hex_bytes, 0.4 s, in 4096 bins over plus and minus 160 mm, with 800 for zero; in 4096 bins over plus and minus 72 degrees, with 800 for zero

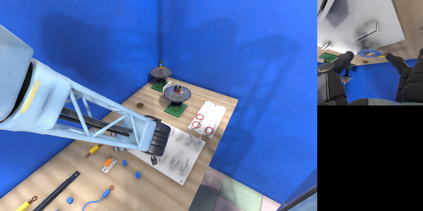R -71 555 442, -18 75 63, -96 -1 -27, 88, tips 0 -57 176, 30 125 157, 0 55 178, -30 125 157. Camera 597, -1 66 75, 100 1 0

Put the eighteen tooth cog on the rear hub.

8028048AC8008008006AF800800800800800800800800800800800800
